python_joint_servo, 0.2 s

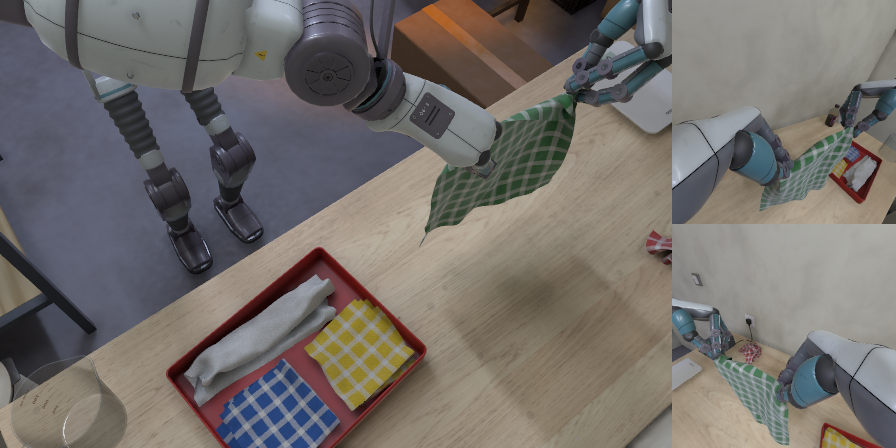R joints 158 17 -127 91 119 -25 58, 793 160 1207, -13 48 -87, 97 26 0, 0, tips 20 51 154, 30 65 156, 7 62 154. L joints 131 65 -95 80 133 -61 4, 799 370 1191, -19 -62 -77, -96 29 0, 0, tips 17 -50 153, 29 -57 153, 6 -64 155. Torso joints 429. Base. Camera 1067 -233 1790, -41 29 -87, 58 81 0
right.servo_j([2.755, 0.294, -2.220, 1.594, 2.083, -0.439, 1.004])
right.gripper.move(0.000)
right.move_thumb(0.020, 0.051, 0.154)
right.move_index(0.030, 0.065, 0.156)
right.move_middle(0.007, 0.062, 0.154)
left.servo_j([2.294, 1.136, -1.661, 1.388, 2.313, -1.059, 0.063])
left.gripper.move(0.000)
left.move_thumb(0.017, -0.050, 0.153)
left.move_index(0.029, -0.057, 0.153)
left.move_middle(0.006, -0.064, 0.155)
torso.move(0.429)
base.move(0.000, 0.000, 0.000)

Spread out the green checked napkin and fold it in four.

right.servo_j([2.756, 0.269, -2.161, 1.550, 2.026, -0.566, 1.000])
right.move_thumb(0.026, 0.087, 0.137)
right.move_index(0.028, 0.039, 0.144)
right.move_middle(0.007, 0.053, 0.149)
left.servo_j([2.245, 1.173, -1.659, 1.421, 2.365, -0.975, 0.095])
left.move_thumb(0.026, -0.086, 0.137)
left.move_index(0.028, -0.038, 0.143)
left.move_middle(0.007, -0.051, 0.148)
